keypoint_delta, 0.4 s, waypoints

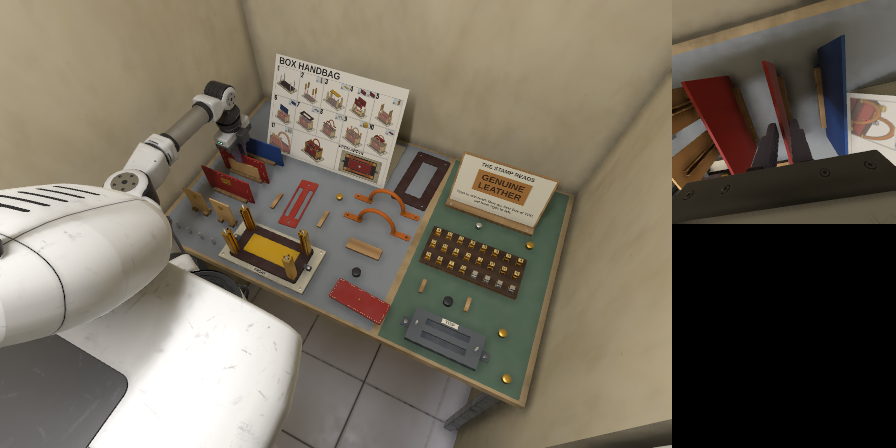R -327 914 847, 0 100 0, 45 0 89, 17. Base. Camera 1007, -4 84 54, 100 4 0

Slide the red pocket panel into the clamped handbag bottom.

R500494500507501514492501484 B500500500
